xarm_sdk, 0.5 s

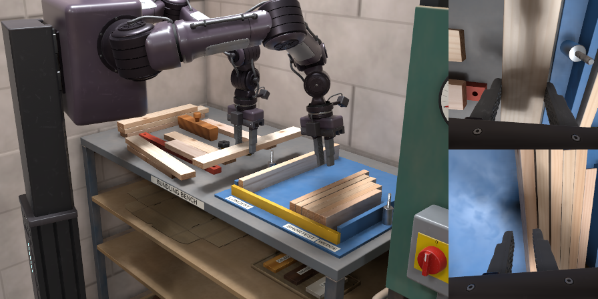R 582 -203 121, 5 -19 -98, 24 -95 19, 23. L 484 58 94, 0 -1 -100, 24 -97 1, 49. Base. Camera -282 -1319 685, 42 83 -36, 89 -45 -1
right.set_servo_cartesian([581.6, -203.1, 120.7, 168.9, -0.3, 13.9])
right.set_gripper_position(174)
left.set_servo_cartesian([483.7, 58.4, 93.7, 179.3, 0.2, 14.1])
left.set_gripper_position(382)
base.move(0.0, 0.0, 0.0)

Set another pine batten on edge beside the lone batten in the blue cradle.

right.set_servo_cartesian([562.0, -96.3, 160.4, 192.9, 0.0, 13.9])
right.set_gripper_position(329)
left.set_servo_cartesian([486.2, 69.5, 145.5, 158.7, 0.2, 13.9])
left.set_gripper_position(305)
